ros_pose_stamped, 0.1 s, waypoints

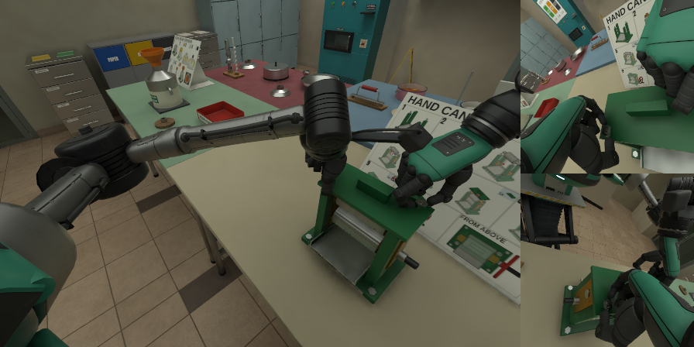R 495 -80 992, -1 0 -100, -54 84 1, 13, tips 18 28 107, 17 67 108, 6 43 74, -10 40 66, -22 39 59. L 493 76 993, 1 0 -100, -99 -10 -1, 13, tips 17 -27 107, 18 -67 107, 7 -44 74, -10 -40 66, -21 -39 59. Base. Head 26 33. Camera 135 39 1308, 68 36 -64, 43 -90 -5
right_pose: {position: {x: 0.4954, y: -0.0797, z: 0.9924}, orientation: {x: 0.280, y: -0.960, z: -0.003, w: 0.003}}
right_gripper: {position: 0.0125}
right_thumb: {thumb_x: 0.0175, thumb_y: 0.0277, thumb_z: 0.1069}
right_index: {index_x: 0.0172, index_y: 0.0670, index_z: 0.1079}
right_middle: {middle_x: 0.0063, middle_y: 0.0435, middle_z: 0.0742}
right_ring: {ring_x: -0.0098, ring_y: 0.0401, ring_z: 0.0659}
right_little: {little_x: -0.0215, little_y: 0.0386, little_z: 0.0594}
left_pose: {position: {x: 0.4935, y: 0.0762, z: 0.9927}, orientation: {x: -0.742, y: 0.670, z: -0.004, w: 0.000}}
left_gripper: {position: 0.0128}
left_thumb: {thumb_x: 0.0170, thumb_y: -0.0274, thumb_z: 0.1067}
left_index: {index_x: 0.0177, index_y: -0.0669, index_z: 0.1075}
left_middle: {middle_x: 0.0066, middle_y: -0.0435, middle_z: 0.0737}
left_ring: {ring_x: -0.0098, ring_y: -0.0402, ring_z: 0.0659}
left_little: {little_x: -0.0214, little_y: -0.0394, little_z: 0.0595}
base: {forward: 0.0000, left: 0.0000, turn_left: 0.000}
head: {pan: 0.449, tilt: 0.578}

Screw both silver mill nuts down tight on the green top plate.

right_pose: {position: {x: 0.4958, y: -0.0805, z: 0.9922}, orientation: {x: 0.276, y: -0.961, z: -0.003, w: 0.005}}
right_gripper: {position: 0.0053}
right_thumb: {thumb_x: 0.0175, thumb_y: 0.0327, thumb_z: 0.1069}
right_index: {index_x: 0.0182, index_y: 0.0620, index_z: 0.1079}
right_middle: {middle_x: 0.0063, middle_y: 0.0437, middle_z: 0.0735}
right_ring: {ring_x: -0.0099, ring_y: 0.0402, ring_z: 0.0654}
right_little: {little_x: -0.0214, little_y: 0.0386, little_z: 0.0594}
left_pose: {position: {x: 0.4936, y: 0.0763, z: 0.9925}, orientation: {x: -0.740, y: 0.672, z: 0.000, w: 0.001}}
left_gripper: {position: 0.0055}
left_thumb: {thumb_x: 0.0170, thumb_y: -0.0324, thumb_z: 0.1067}
left_index: {index_x: 0.0177, index_y: -0.0619, index_z: 0.1085}
left_middle: {middle_x: 0.0066, middle_y: -0.0435, middle_z: 0.0738}
left_ring: {ring_x: -0.0099, ring_y: -0.0403, ring_z: 0.0661}
left_little: {little_x: -0.0207, little_y: -0.0395, little_z: 0.0586}
base: {forward: 0.0000, left: 0.0002, turn_left: 0.001}
head: {pan: 0.441, tilt: 0.581}
